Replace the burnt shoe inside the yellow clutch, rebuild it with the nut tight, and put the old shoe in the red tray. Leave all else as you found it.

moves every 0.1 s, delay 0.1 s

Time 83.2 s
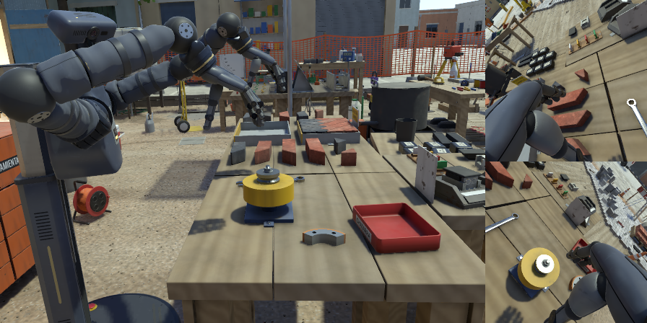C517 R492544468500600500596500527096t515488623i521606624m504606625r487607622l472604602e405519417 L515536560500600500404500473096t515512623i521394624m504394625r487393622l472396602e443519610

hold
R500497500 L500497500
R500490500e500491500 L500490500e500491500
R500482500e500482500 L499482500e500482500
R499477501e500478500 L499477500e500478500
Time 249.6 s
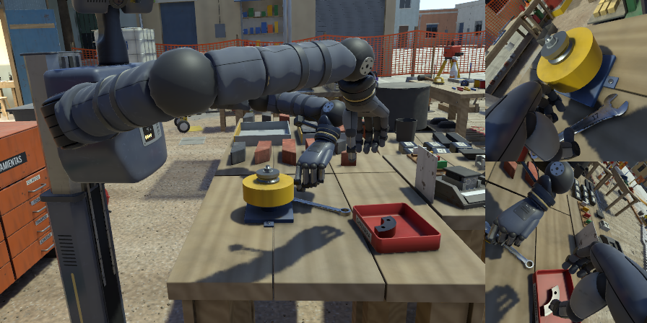C517 R558559447501600501553499585052t515513624i521580625m504580625r487581622l473583610e480514384 L538597488496600496563505577016t518475606i517431607m506457574r490460566l479461559e512545569

L499513500
L499512499e500504498
L500512500e500502499
L500509500
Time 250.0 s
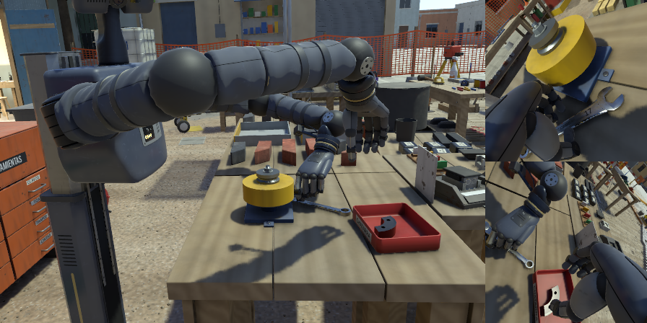C517 R558559447501600501553499585052t515513624i521580625m504580625r487581622l473583610e480514384 L538604488497600496563505577016t518475606i517431607m506457574r490460566l479461559e512548569

L500504500
hold
hold
Lt500496500i501504500
Li501505500
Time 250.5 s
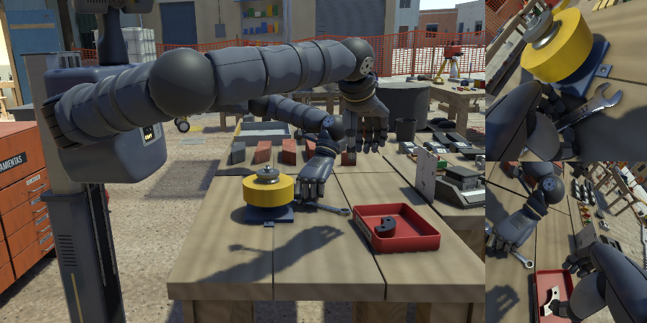C517 R558558447501600501553498585052t515513624i521580625m504580625r487581622l473583610e480514384 L538606488497600496563505577016t518475606i517431607m506457574r490460566l479461559e512548569

Li500505500
Lt500498500i500505500
Lt500498500i500505500
Lt500498500i501505500
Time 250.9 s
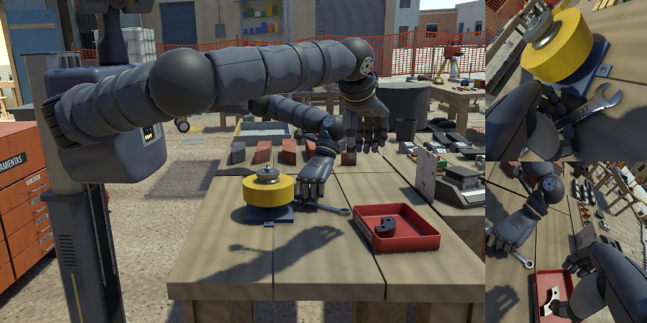C517 R558558447501600501553499585052t515513624i521580625m504580625r487581622l473583610e480514384 L538606488497600496563505577009t518471606i518437608m506457574r490460566l479461559e512548569

Lt500497500i501505500
Lt500499500i500501500
Lt500498499i500502498
Lt501495497i501505496m500500497r500500497l500500498
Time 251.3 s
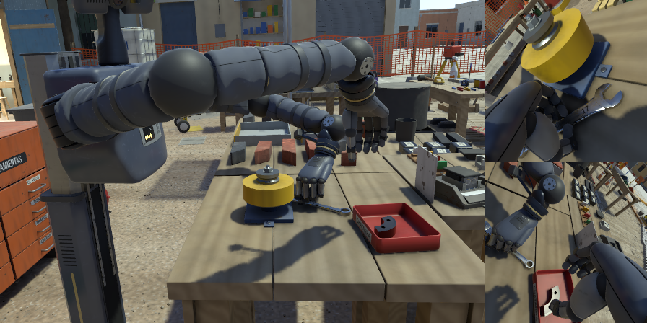C517 R558558447501600501553499585052t515513624i521580625m504580625r487581622l473583610e480514384 L538606488497600496563505577006t517469606i518440608m506457574r490460566l479461559e512548569

Lt501493497i502508496l501500497
Lm500500497r500500497
L500499500t500493497i501510496m500500497r500500497l501499497
L500494501m500500497r500500497
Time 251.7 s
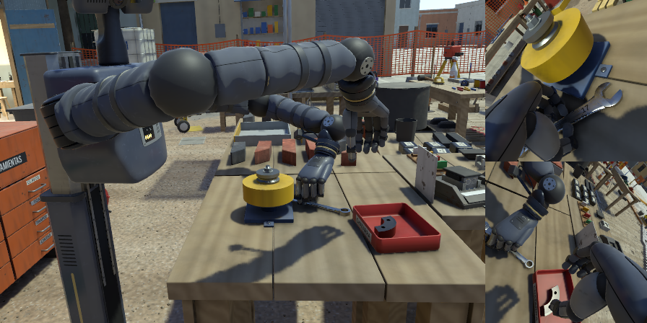C517 R558558447501600501553498585052t515513624i521580625m504580625r487581622l473583610e480514384 L538606488497600496563505577005t518468607i519440609m507456570r490460562l479461556e512548569

L500489504500499500500i501509495m500500497r500500497l500500498
L501485512500496500500m500500497r500499497l500500498
L501485523500494500500
L497487532500490500500m500500497r500499498l500499498
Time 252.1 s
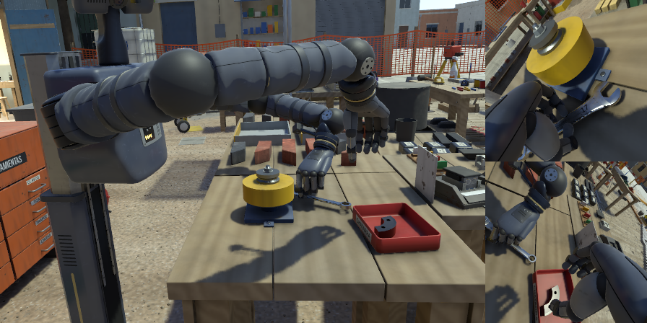C517 R558559447500600502553498585052t515513624i521580625m504580625r487581622l473583610e480514384 L538601492497600496560505580005t518468607i518440609m507456566r490460559l479460553e511547572

L492491537500486500500e482492545
L487495539500484500500e476492549
L483498538500483500500m500499498r500499499l500499499e471493549
L479500536500482501500
